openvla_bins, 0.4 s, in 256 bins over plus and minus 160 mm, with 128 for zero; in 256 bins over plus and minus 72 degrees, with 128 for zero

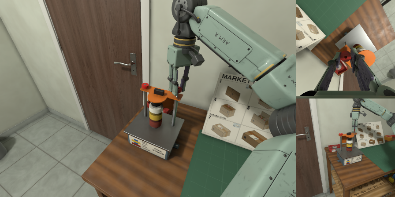R 109 -40 513, 0 81 58, -92 23 -31, 27. Base. Head 22 35. Camera 544, 0 -82 -58

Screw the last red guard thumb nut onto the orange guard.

128 134 132 128 128 128 51 128 128 128 128 128
